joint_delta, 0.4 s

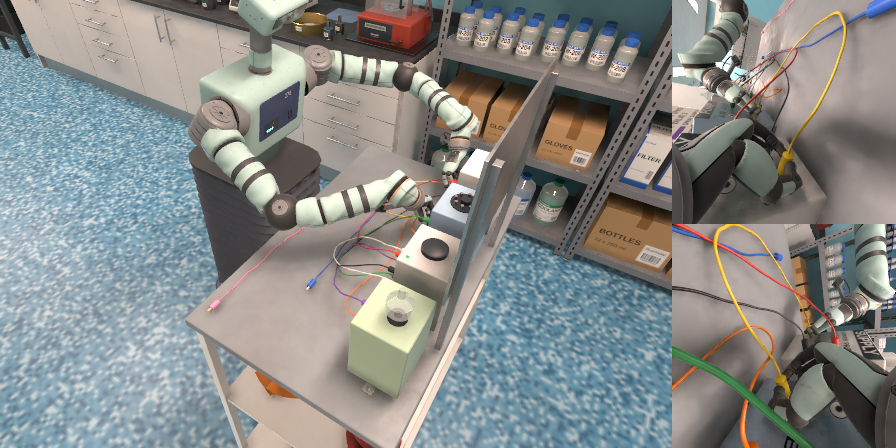R joints 69 28 -41 72 90 -69 -42, 640 -16 46, 50 3 -86, -6 100 0, 3, tips 15 28 91, 15 49 92, 5 38 53. L joints 76 54 -65 72 130 -59 -68, 637 171 46, 43 -5 -90, 10 99 -1, 3, tips 16 -27 91, 16 -48 91, 6 -37 52. Torso joints 227. Base. Camera 888 -904 864, -39 62 -68, 84 55 1

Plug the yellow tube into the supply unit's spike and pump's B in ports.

R506494502480506500488497t501505498i501494497m500500500 L502491502483503494494497t499494497i501505497m500500500 B500500500
